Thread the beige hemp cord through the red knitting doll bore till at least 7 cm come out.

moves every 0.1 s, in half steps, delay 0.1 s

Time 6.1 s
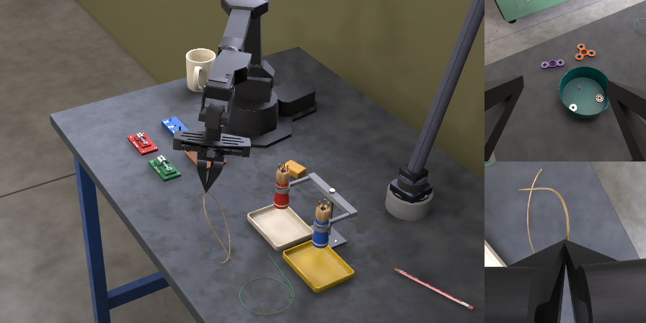C535 R484744573494598482400495506000 L619708454420560490494508599066

R501386491484468521500
R503372495484468521500
R504358501482470519500
R510350507481468521500
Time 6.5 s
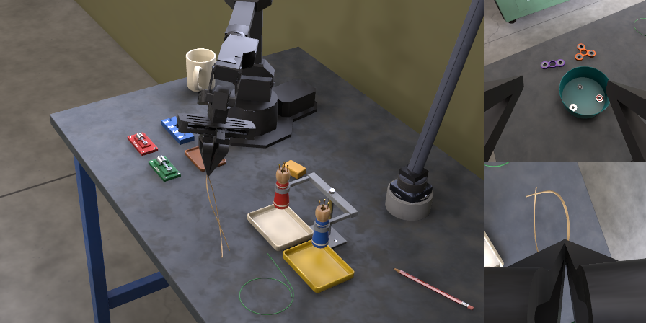C535 R484733573488597478402486490000 L619708454420560490494508599066

R521344512481468521500
R531344516481468521500 L498490499
R542342523481468518500
R552344530479468517500
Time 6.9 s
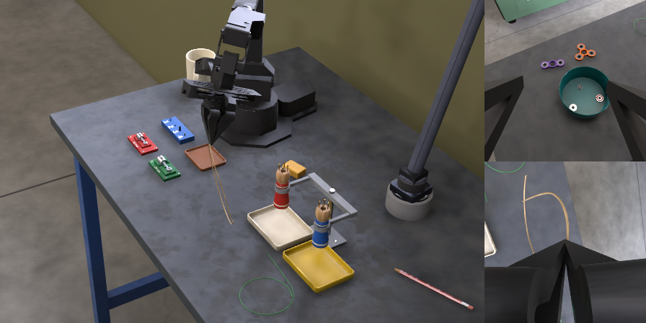C535 R486715574483594471406475475000 L619708454420560490494508599066

R559354537479468517500
R564370540479466517500
R570404542480466516500
R572436540480466516500
